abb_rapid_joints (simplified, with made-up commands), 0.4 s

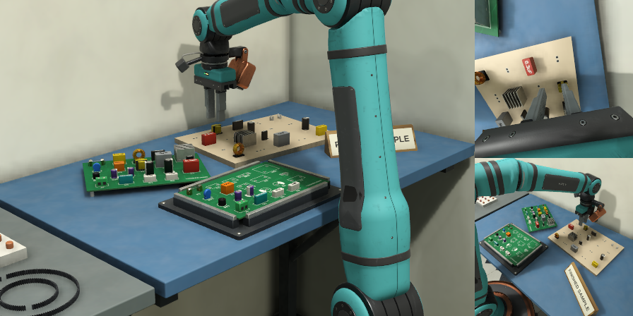R joints 21 6 102 0 71 81, 665 -235 68, 0 0 -100, 98 -21 0, 31. Base. Camera -585 1161 601, 61 -72 -33, -77 -64 -1
MoveAbsJ [21.2,6.4,102.2,0.0,71.4,80.6], v10, fine, tool0;
g_MoveTo 30.7;
Set_base [0.0,0.0,0.0];

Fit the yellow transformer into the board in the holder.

MoveAbsJ [22.3,8.6,100.2,0.1,71.2,80.1], v80, fine, tool0;
Set_base [0.1,0.0,0.0];
